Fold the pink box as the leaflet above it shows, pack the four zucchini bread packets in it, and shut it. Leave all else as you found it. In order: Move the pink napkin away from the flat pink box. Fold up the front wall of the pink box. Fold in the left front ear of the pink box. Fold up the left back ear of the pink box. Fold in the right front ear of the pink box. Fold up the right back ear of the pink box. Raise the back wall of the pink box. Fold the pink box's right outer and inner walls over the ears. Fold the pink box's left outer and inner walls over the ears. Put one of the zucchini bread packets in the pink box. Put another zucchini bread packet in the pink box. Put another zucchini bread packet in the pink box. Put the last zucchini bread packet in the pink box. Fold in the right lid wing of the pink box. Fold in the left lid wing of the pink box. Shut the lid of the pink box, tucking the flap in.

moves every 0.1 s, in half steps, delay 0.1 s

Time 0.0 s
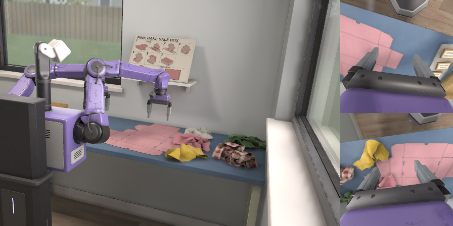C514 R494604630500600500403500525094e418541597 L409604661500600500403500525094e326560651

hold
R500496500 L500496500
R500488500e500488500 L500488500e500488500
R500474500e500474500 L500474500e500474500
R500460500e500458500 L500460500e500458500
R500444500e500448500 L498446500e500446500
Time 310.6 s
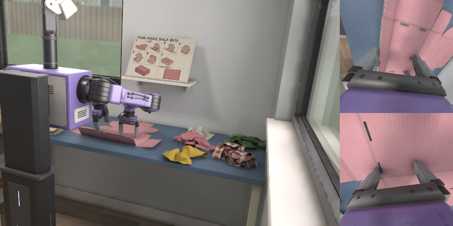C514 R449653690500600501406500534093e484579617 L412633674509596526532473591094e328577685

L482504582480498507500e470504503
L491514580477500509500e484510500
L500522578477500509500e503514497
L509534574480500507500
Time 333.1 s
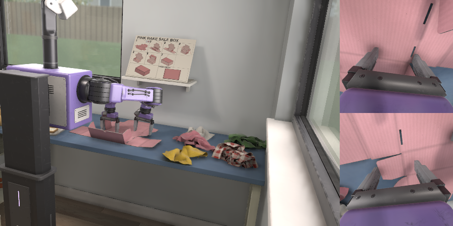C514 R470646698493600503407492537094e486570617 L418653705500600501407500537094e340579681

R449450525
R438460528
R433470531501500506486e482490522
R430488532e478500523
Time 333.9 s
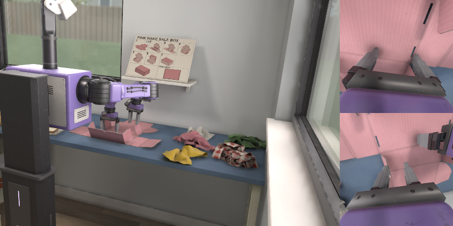C514 R453638704492600504407491537013e481567624 L418653705500600501407500537094e340579681

R483566512
R491574510 L502536499
R496572509e484536506
R496544509 L500536500
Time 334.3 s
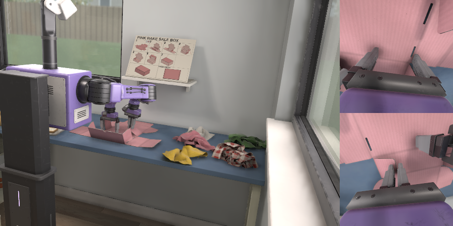C514 R451647705491599504408490537013e478571626 L418653705500600500407500537094e340579681

R505512505
R526476496
R546446489
R560428482
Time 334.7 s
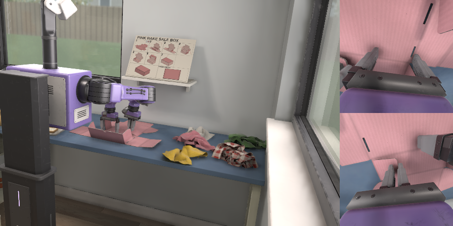C514 R452645705491599505408489537013e479571624 L418653705500600500407500537094e340579681

R567422479e542464463
R555426485 Le497518495
R535434492498498501500
R518454500
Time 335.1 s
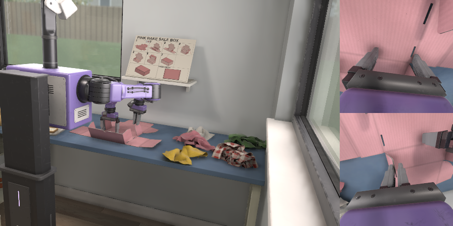C514 R461633701491599505408490537013e485566619 L418653705500600501407500537094e340579681

hold
hold
R505502505
hold
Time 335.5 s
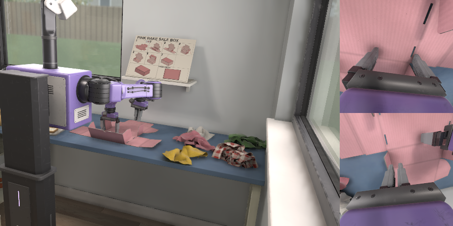C514 R461629701490599504407489536013e486564618 L418653705500600500407500537094e340579681

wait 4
R504506507
hold
hold
hold
R505508505500486500507 L498528500
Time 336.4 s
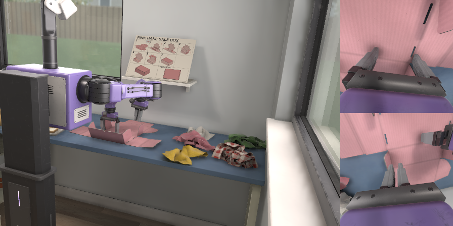C514 R462629701490599504407489536013e486564619 L418653705500600500407500537094e340579681

R507508506500470498520 L498520500
R509510504501446496500 L498508500
R512510503501426494513 L499496498
R512508501501412494500 L502488484
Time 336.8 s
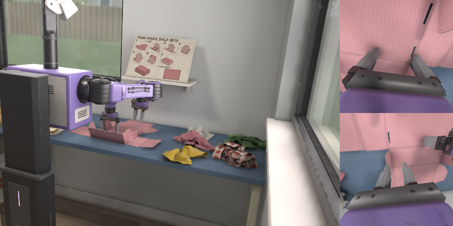C514 R463631701491600503402491516046e485565619 L418653705500600500407500537094e340579681

R513508499501406494513e495514503 L504482468500500500500
R513506499503404495500e495518505 L509482445
R513506497504402493513e495520503 L512488427e493496502
R515506499504402493500e496516501 L514496419e502502499
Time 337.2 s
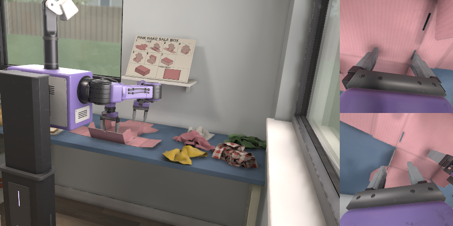C514 R465631701493600500406494467072e485567620 L419650699500600500407500537094e338577682

R515508499504402493513e498512500 L513504423
R515510499502402492500e499512498 L510512443
R513508499502404492509e499516498 L507520465
R511516498501412494500 L504526484
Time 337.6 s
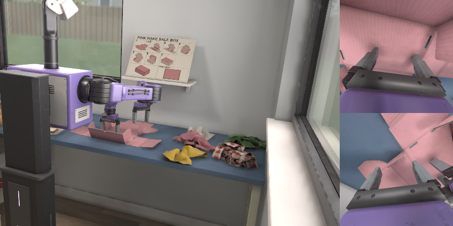C514 R467632701498600499434498425094e484569620 L421652689500600500407500537094e339578682

R509526498501426494500 L501528494
R507548498501448496500 L500530498
R505566497 L499532498
R502570499 L499534498
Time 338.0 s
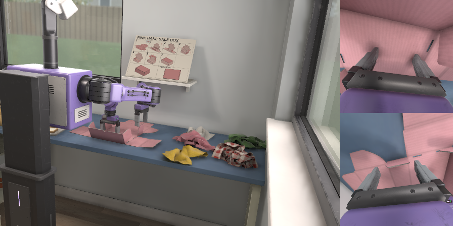C514 R468637701500600500461500408094e484572620 L421653688500600501407500537094e340579681

R504564501
R501544502e494526499 L499536498
Re499514498
hold
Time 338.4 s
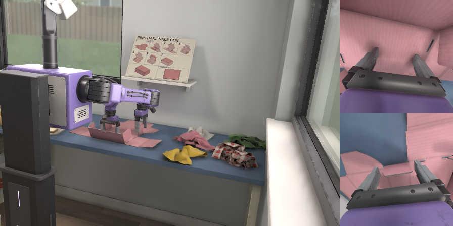C514 R468645700500600500463500407094e483575620 L421653688500600501407500537094e340579681

hold
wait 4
R503502505
R503502503
hold
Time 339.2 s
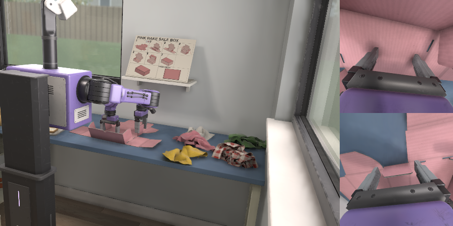C514 R468645700500600500463500407094e483575620 L421653688500600501407500537094e340579681

hold
hold
R502504500
R501502494
R497496487
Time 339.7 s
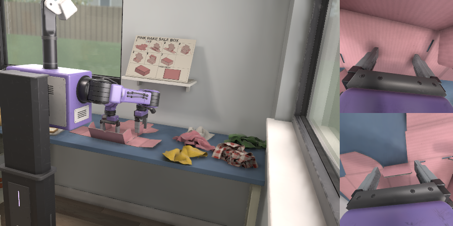C514 R468645700500600500463500407094e483575619 L421653688500600501407500537094e340579681

R496490481
R494478474
R491466471
R488460464497500503500e526484471 L498536501
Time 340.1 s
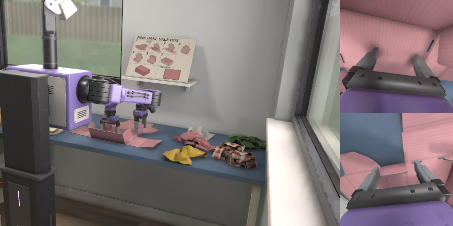C514 R467643697501600500463501407094e487573616 L421653688500600500407500538094e340579681

R483458459493500504500
R482462455486500505500
R481466450482500506500
R481470452482500508500
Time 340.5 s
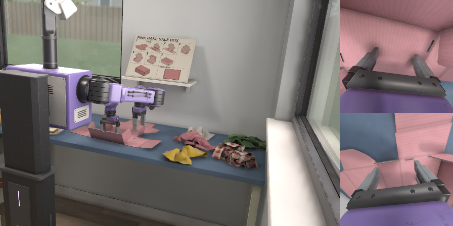C514 R464636690499600498463498407094e490570612 L421653687500600500408500538094e340579681

R480478448484500506500
R478486445486500505500e516492475
R478494445491500504500
R478500447491500504500
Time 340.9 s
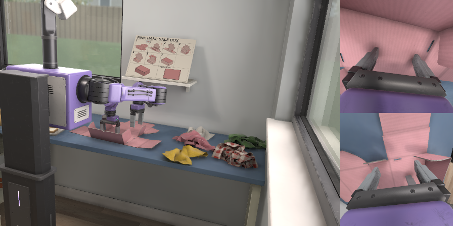C514 R461632681497599491463490408094e492568609 L421653687500600500408500538094e340579681

R480506448491500504500
R484508457
R487510468
R492510482500500500500
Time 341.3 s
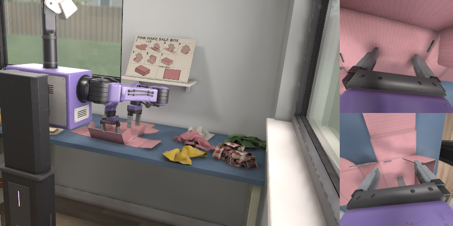C514 R457632673495599487463486408094e495567605 L421653687500600500408500538094e340579681

R496512493504500499500
R500514500507500498500
R501514506507500498495
R504514509
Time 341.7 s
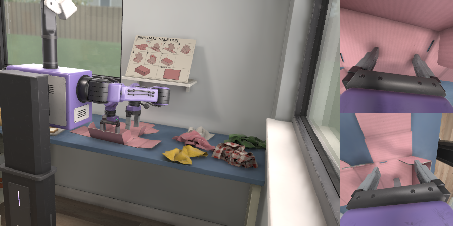C514 R456632671496599490463489408094e496568603 L421653687500600500408500538094e340579681

R503516511502500499492
R505520514
R504520515502500499491
R504522515504500499500
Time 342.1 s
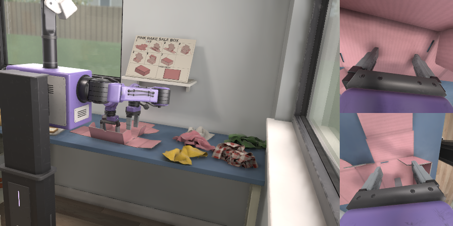C514 R457633672497600491463490408071e495568603 L421653687500600500408500538094e340579681

R504522515507500498490
R503522513509500496500
R503522513511500497492
R503522511511500497500
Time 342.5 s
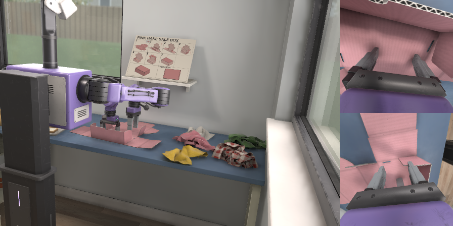C514 R457635673498600494463494407052e495569603 L421653687500600500408500538094e340579681

R503520511511500497496
R502518507e502514492
hold
hold
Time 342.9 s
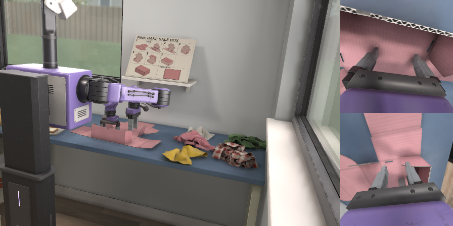C514 R457636675500600500463500407048e496570602 L421653687500600500408500538094e340579681

hold
hold
R500502502
R501490502
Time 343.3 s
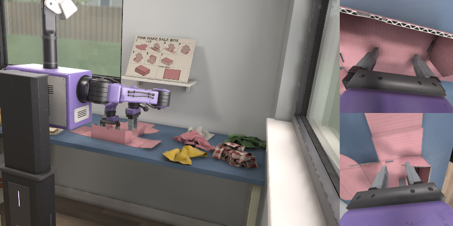C514 R457635675500600500463500407048e496570601 L421653687500600500408500538094e340579681

R501470502
R508456508500500500492
R529456524502502499500
R555472538505504497489
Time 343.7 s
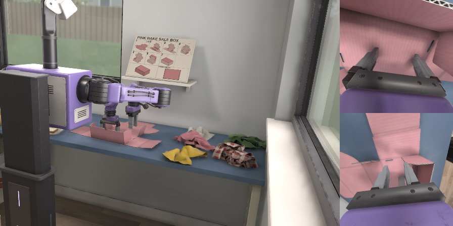C514 R458630675500600501463501407040e496567601 L421653687500600500408500538094e340579681

R581492555509506496500e500502500
R593508566509506496500e497512503
R593528574509504496500e489522518
R582546578e482524531
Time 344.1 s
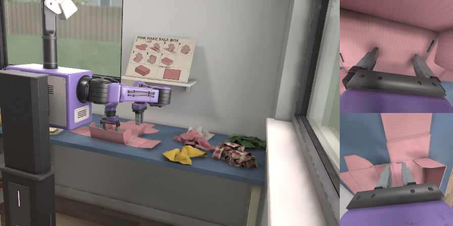C514 R470629682502600505460505408029e496568601 L421653687500600500408500538094e340579681

R561562572e476530539
R538568563
R504558552
R473544543
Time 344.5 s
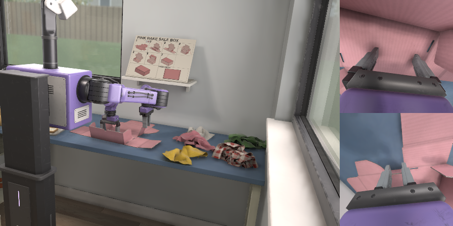C514 R477637692503600506460507409029e492572608 L421653687500600500408500538094e340579681

R449528539
R435520538
R431522539e467514541
R431530537
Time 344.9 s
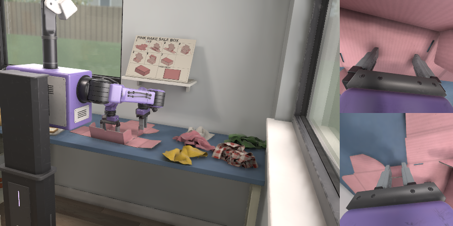C514 R469640697503600506460507409029e488573614 L421653687500600500408500538094e340579681

R438546534
R446558528
R461558524
R475548517
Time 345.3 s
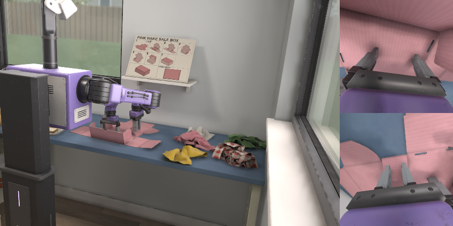C514 R460647701503600506460507409029e483576619 L421653687500600500408500538094e340579681

R489524510
R501496504
R519466496e518486486
R537442491500500502513e529478474
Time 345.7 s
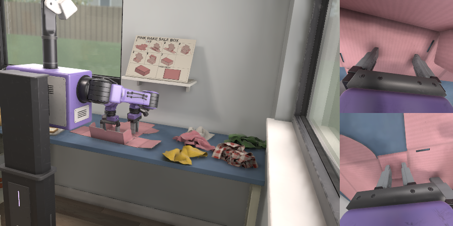C514 R459648701503600507460507409029e482576620 L421653687500600500408500538094e340579681

R556430483e538472464
R562428480500500500519e538470464
R556430483
R542440490
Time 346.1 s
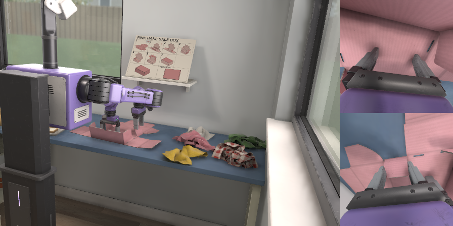C514 R467637697503600507460508409060e488572614 L421653687500600500408500538094e340579681

R526458496
R514478501498500501500
hold
hold
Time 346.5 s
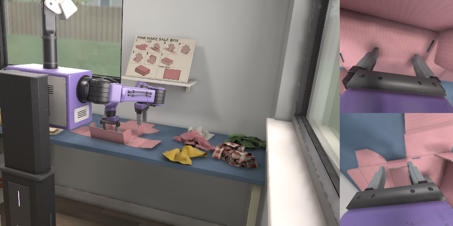C514 R469631696503600507460508409060e490569612 L421653687500600500408500538094e340579681

hold
hold
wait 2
R502508509
hold
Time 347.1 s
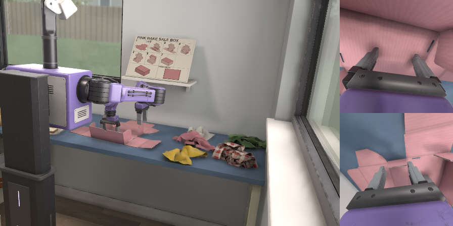C514 R469631696503600507460507409060e490569613 L421653687500600500408500538094e340579681

hold
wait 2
R500506508498500501508
R500508510496500501523
R499510512493500502500
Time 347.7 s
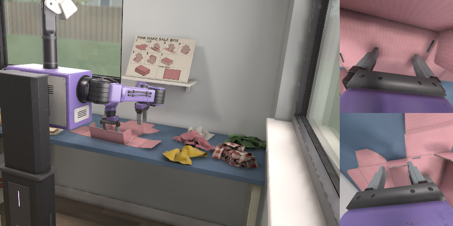C514 R469631697503600506460507409075e489570613 L421653687500600500408500538094e340579681

R499512514491500504511
R499520514491500504500
R499532514491500504500
R499552512
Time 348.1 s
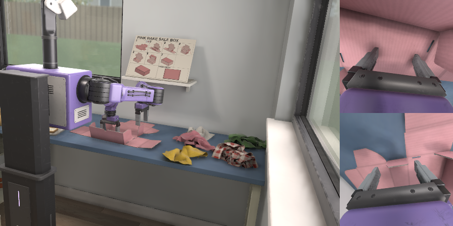C514 R469632698501600502460503408094e487570616 L421653687500600500408500538094e340579681

R500570508e485534513
R501572504
R501564502
R503544503
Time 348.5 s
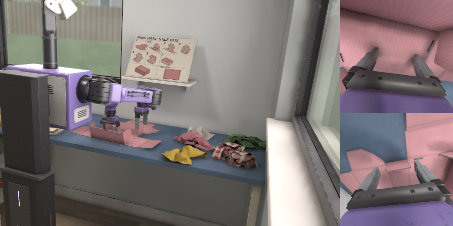C514 R468641698500600500460500408094e485574618 L421653687500600500408500538094e340579681

hold
R502514507
hold
hold
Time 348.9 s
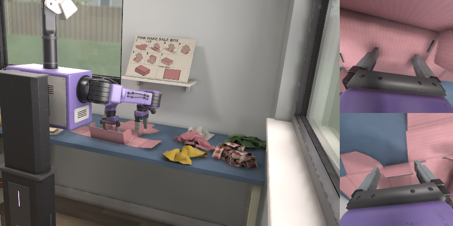C514 R468645698500600501460501408094e485576618 L421653687500600500408500538094e340579681

hold
R500506500
R497504495
R495504488
R492500484
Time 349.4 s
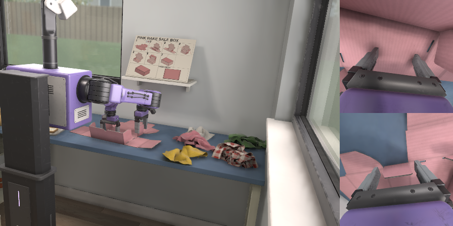C514 R468645697500600501460501408094e485575617 L421653687500600500408500538094e340579681

R490494481
R491484479
R491478479498500501500
R491476477
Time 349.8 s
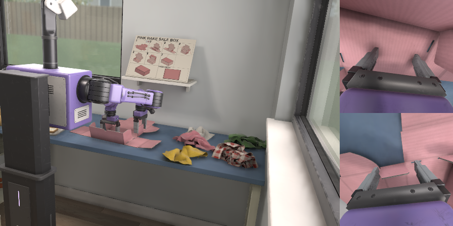C514 R466643695501600501460502408094e488574614 L421653687500600500408500538093e340579681

R492482482
R495492488
hold
hold
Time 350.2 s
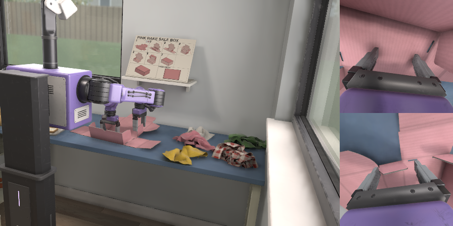C514 R465639692501600502460502408094e490572612 L421653687500600500408500539093e340579681

hold
R496504493495502503500
R493500486495504503500e507500489
R489494477493506502500e510498484
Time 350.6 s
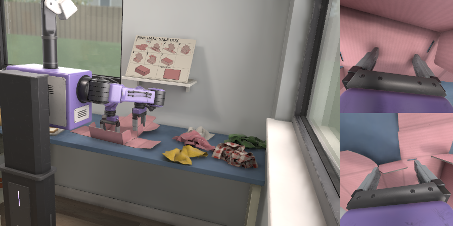C514 R465638691501600502459502409094e490572612 L421653687500600500408500539093e340579681

R485488468491504504500e509498488
R484482465486504507500
R482480463482502508500
R481482460479500509500
